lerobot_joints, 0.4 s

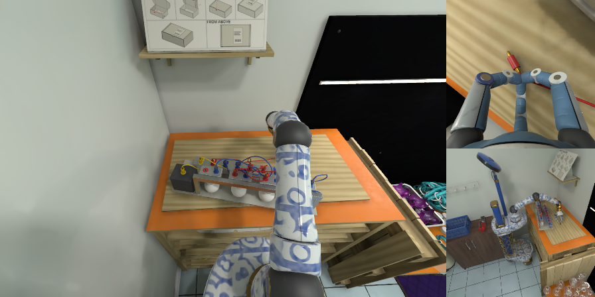R joints 10 59 -1 66 -29 57 -78, 635 -217 897, -4 -42 -91, 10 90 -42, 0, tips 0 -5 134, 7 4 135, -6 4 135. Torso joints 571. Base. Head -3 46. Camera 21 147 1597, 70 -4 -72, -5 -100 0
{"j1.pos": 10.0, "j2.pos": 58.5, "j3.pos": -1.4, "j4.pos": 65.6, "j5.pos": -28.7, "j6.pos": 56.8, "j7.pos": -78.2, "grip.pos": 0, "thumb_x.pos": 0.0, "thumb_y.pos": -4.6, "thumb_z.pos": 134.3, "index_x.pos": 7.0, "index_y.pos": 4.4, "index_z.pos": 135.3, "middle_x.pos": -6.4, "middle_y.pos": 4.3, "middle_z.pos": 135.0, "t1.pos": 571.0, "forward.pos": 0.0, "left.pos": 0.0, "turn_left.pos": 0.0, "pan.pos": -3.0, "tilt.pos": 45.8}

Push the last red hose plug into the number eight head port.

{"j1.pos": 10.1, "j2.pos": 57.1, "j3.pos": -1.2, "j4.pos": 65.5, "j5.pos": -28.5, "j6.pos": 58.3, "j7.pos": -79.0, "grip.pos": 0, "thumb_x.pos": 0.0, "thumb_y.pos": 5.0, "thumb_z.pos": 126.9, "index_x.pos": -7.1, "index_y.pos": -4.1, "index_z.pos": 124.5, "middle_x.pos": 7.5, "middle_y.pos": -4.1, "middle_z.pos": 124.5, "t1.pos": 571.1, "forward.pos": 0.0, "left.pos": 0.1, "turn_left.pos": 0.0, "pan.pos": -3.0, "tilt.pos": 45.9}
